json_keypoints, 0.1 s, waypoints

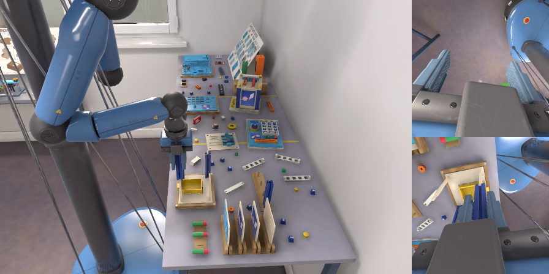R 194 -230 197, 0 0 -100, -93 37 0, 23. L 80 510 219, 0 0 -100, 0 -100 0, 94. Base. Camera -22 -918 846, 33 73 -60, 91 -41 0
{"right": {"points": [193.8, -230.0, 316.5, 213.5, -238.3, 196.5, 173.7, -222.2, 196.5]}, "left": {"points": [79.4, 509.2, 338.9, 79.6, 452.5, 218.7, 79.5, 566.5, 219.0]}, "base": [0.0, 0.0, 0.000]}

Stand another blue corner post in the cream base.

{"right": {"points": [194.0, -229.8, 296.1, 207.6, -235.7, 176.1, 179.7, -224.7, 176.1]}, "left": {"points": [79.4, 509.7, 339.1, 79.4, 452.7, 219.1, 79.4, 566.7, 219.1]}, "base": [-0.2, 0.7, 0.000]}
